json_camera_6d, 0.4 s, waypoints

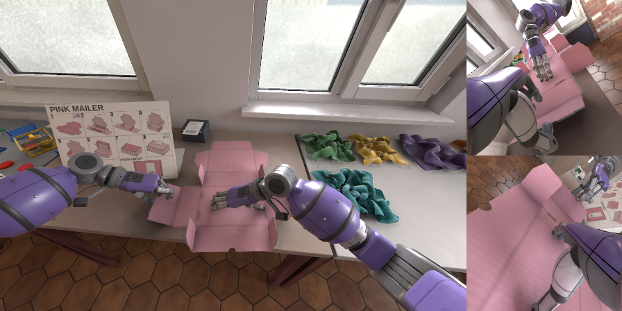R 17 189 547, -1 60 80, -100 -2 1, 96, tips 15 -37 105, 21 131 106, 4 132 107, -13 131 105. L -236 151 521, 28 68 67, -96 26 13, 26, tips 17 -18 107, 17 -73 108, 6 -44 74, -10 -40 66. Base. Head 0 43. Camera 1307, 0 -73 -68
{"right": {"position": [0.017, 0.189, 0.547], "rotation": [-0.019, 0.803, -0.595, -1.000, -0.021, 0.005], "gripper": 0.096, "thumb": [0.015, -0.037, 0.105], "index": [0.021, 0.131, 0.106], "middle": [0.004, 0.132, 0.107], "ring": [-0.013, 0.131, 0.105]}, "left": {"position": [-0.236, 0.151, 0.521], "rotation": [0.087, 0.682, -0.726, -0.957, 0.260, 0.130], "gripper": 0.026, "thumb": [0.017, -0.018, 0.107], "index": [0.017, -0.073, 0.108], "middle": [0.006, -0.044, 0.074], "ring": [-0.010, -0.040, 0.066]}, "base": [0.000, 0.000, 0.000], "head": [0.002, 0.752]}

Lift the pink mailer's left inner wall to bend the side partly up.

{"right": {"position": [0.018, 0.198, 0.554], "rotation": [-0.014, 0.796, -0.605, -1.000, 0.001, 0.024], "gripper": 0.096, "thumb": [0.017, -0.034, 0.109], "index": [0.023, 0.127, 0.109], "middle": [0.005, 0.126, 0.112], "ring": [-0.013, 0.130, 0.105]}, "left": {"position": [-0.216, 0.139, 0.510], "rotation": [0.089, 0.676, -0.732, -0.945, 0.290, 0.154], "gripper": 0.016, "thumb": [0.018, -0.028, 0.105], "index": [0.017, -0.073, 0.108], "middle": [0.006, -0.044, 0.074], "ring": [-0.010, -0.040, 0.066]}, "base": [0.000, 0.000, 0.000], "head": [0.003, 0.752]}
